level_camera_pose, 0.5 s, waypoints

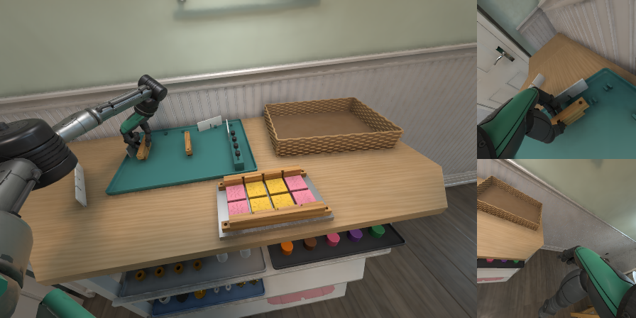R 471 94 99, 0 100 0, 39 0 92, 96, tips 15 -12 123, 21 106 124, 4 106 125, -13 107 122, -28 104 102. L -382 340 542, -3 100 -1, 98 4 18, 13, tips 15 -32 124, 24 -60 125, 6 -59 125, -10 -40 61, -21 -40 55. Base. Head 23 29. Camera 387, -5 63 78, 100 8 0
R618523275500600500539500592096t500500500i500500500m500500500r500500500l500500500 L404585385497600499598504518013t500500500i500500500m500500500r500500500l500500500 B500500500 E500500

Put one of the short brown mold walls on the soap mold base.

L412566382496600500600504500000t502484494i499507498m500509496r500499496l500499496 E501500
